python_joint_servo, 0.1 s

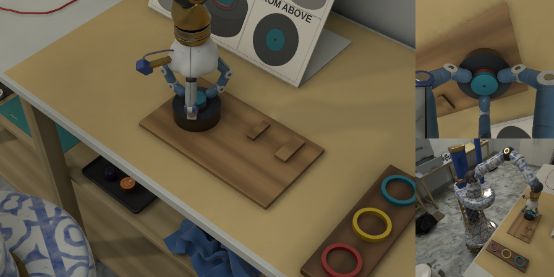R joints 112 -58 122 91 55 63 -66, 498 268 45, 0 0 -100, 49 87 0, 42, tips 0 -30 132, 25 14 132, -25 14 132. Torso joints 508. Base. Camera 193 -510 840, 27 63 -73, 91 -41 -2
arm.servo_j([1.959, -1.021, 2.131, 1.590, 0.956, 1.092, -1.144])
arm.gripper.move(0.042)
arm.move_thumb(0.000, -0.030, 0.132)
arm.move_index(0.025, 0.014, 0.132)
arm.move_middle(-0.025, 0.014, 0.132)
torso.move(0.508)
base.move(0.000, 0.000, 0.000)

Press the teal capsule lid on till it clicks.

arm.servo_j([1.957, -1.011, 2.123, 1.589, 0.947, 1.103, -1.141])
arm.gripper.move(0.039)
arm.move_thumb(0.000, -0.026, 0.132)
arm.move_index(0.023, 0.013, 0.132)
arm.move_middle(-0.023, 0.013, 0.132)
